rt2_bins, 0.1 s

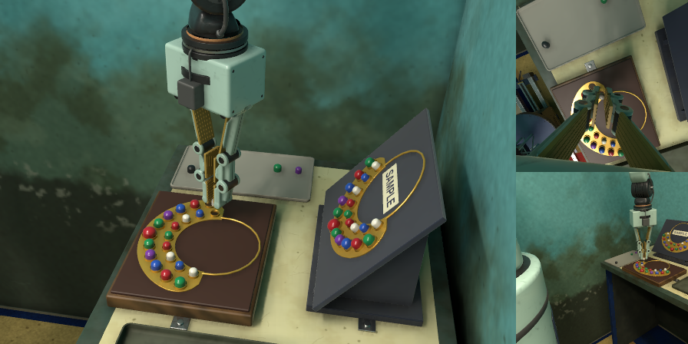R 766 312 74, 1 1 -100, 87 -50 0, 10. Camera 933 -467 639, -11 83 -55, 99 15 3

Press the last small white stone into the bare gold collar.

0 128 128 128 128 128 128 255
